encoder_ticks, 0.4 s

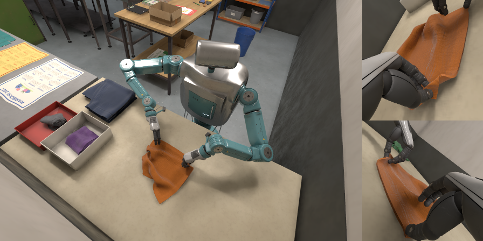R joints 96 57 -101 128 13 -28 69, 522 -82 832, 34 35 -87, 59 64 49, 50, tips 15 14 124, 21 79 126, 4 80 126. L joints 65 44 -45 118 58 -78 17, 534 145 826, 1 -1 -100, -76 65 -1, 1, tips 17 -42 123, 21 -60 126, 4 -57 125. Torso joints 157. Base. Camera 907 268 1684, -54 -29 -79, -55 83 7
3144,2701,894,3509,2193,1732,2830,50,15,14,124,21,79,126,4,80,126,2784,2544,1533,3396,2710,1160,2239,1,17,-42,123,21,-60,126,4,-57,125,157,0,0,2048

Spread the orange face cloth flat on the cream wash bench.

3281,2640,791,3479,2394,1705,2747,41,16,22,123,21,74,125,4,76,125,2785,2543,1533,3395,2710,1160,2239,0,17,-59,115,20,-43,120,4,-51,122,157,0,0,2048
